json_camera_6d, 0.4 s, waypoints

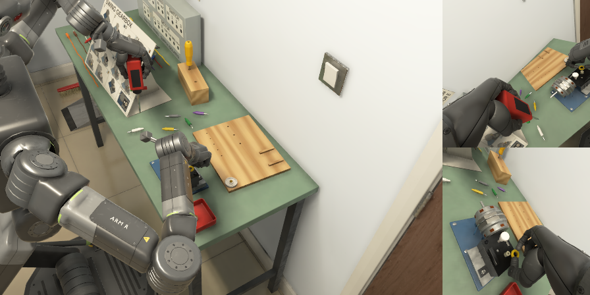R -89 68 1184, -4 70 71, 49 -61 62, 6, tips 18 31 107, 18 61 108, 6 44 65, -10 42 58, -22 41 52. L -255 -216 1175, -2 69 72, -94 24 -26, 35, tips 5 -20 123, 21 -69 125, 5 -71 126, -13 -71 122, -27 -67 109. Base. Camera 992, 3 -69 -72
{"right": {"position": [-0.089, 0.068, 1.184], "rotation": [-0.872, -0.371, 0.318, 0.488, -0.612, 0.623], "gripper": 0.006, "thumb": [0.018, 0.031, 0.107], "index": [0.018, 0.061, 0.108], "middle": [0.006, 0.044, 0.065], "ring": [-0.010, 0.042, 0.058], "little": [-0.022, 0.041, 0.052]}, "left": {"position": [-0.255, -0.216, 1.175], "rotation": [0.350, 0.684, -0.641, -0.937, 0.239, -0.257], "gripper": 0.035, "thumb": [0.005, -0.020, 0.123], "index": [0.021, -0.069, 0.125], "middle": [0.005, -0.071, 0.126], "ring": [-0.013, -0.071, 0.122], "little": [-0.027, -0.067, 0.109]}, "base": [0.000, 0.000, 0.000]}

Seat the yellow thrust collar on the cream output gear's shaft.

{"right": {"position": [-0.097, 0.068, 1.187], "rotation": [-0.867, -0.392, 0.307, 0.479, -0.490, 0.728], "gripper": 0.000, "thumb": [0.018, 0.034, 0.105], "index": [0.018, 0.057, 0.106], "middle": [0.006, 0.044, 0.065], "ring": [-0.010, 0.042, 0.058], "little": [-0.021, 0.041, 0.053]}, "left": {"position": [-0.255, -0.217, 1.174], "rotation": [0.350, 0.684, -0.640, -0.937, 0.239, -0.256], "gripper": 0.020, "thumb": [0.013, -0.058, 0.110], "index": [0.020, -0.048, 0.118], "middle": [0.006, -0.060, 0.122], "ring": [-0.012, -0.066, 0.121], "little": [-0.027, -0.067, 0.109]}, "base": [0.000, 0.000, 0.000]}
